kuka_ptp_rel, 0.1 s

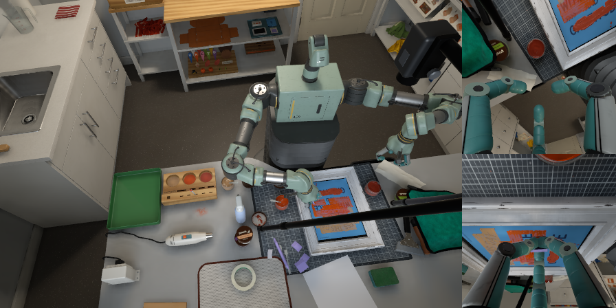R joints 81 25 -89 107 -117 83 81, 446 9 57, -3 34 -94, -91 38 17, 1, tips 0 -8 146, 6 1 146, -10 6 147. L joints 101 71 -76 131 -120 133 -70, 331 328 220, 0 0 -100, 10 -100 0, 44, tips 0 30 133, 26 -15 133, -26 -15 133. Torso joints 263. Base. Camera 950 -287 1280, -53 -5 -84, 0 100 -7

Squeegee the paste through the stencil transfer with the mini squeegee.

R: PTP_REL {A1 -0.02, A2 -3.01, A3 0.03, A4 -0.64, A5 -1.01, A6 0.28, A7 2.40}
R: GRIP(0.0)
L: PTP_REL {A1 -0.01, A2 0.06, A3 -0.01, A4 -0.02, A5 0.00, A6 -0.03, A7 -0.07}
L: GRIP(44.3)
